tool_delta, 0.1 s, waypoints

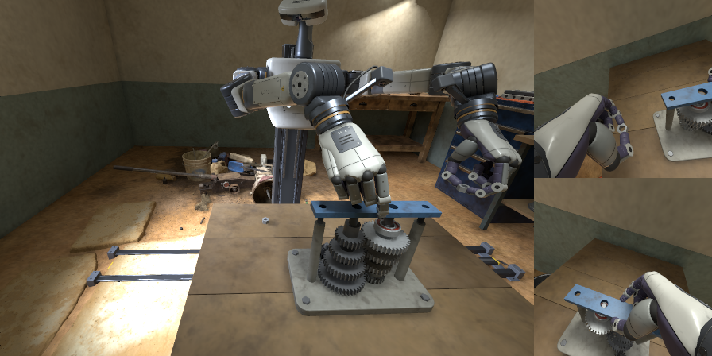R 182 201 335, 41 91 2, 4 0 -100, 18, tips 16 24 124, 16 69 125, 7 45 63, -10 43 56, -22 42 51. L 375 207 393, -29 95 -9, -31 0 95, 5, tips 18 -32 106, 19 -60 108, 6 -44 67, -10 -41 60, -21 -40 54. Base. Camera 386, 1 43 90, 100 -3 0

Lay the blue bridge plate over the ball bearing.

R498500504500501498486t502519495i502481495m500499501r499500500l501499501 L500500499500500500498t500500499i500502499m500500500r500501501l500500500 B500500500
